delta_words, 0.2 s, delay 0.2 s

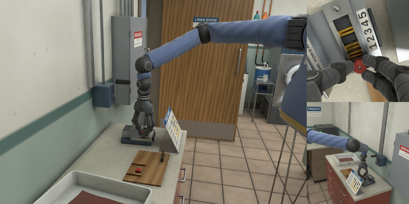R -41 565 1252, -1 100 0, 85 1 -53, 13, tips 0 -18 176, 15 17 178, -15 18 178. Camera 650, 1 30 95, 100 -3 0

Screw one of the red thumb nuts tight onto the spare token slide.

R right 2 tipnear 1 cw 47 close 13t500512496i500492497m500491497
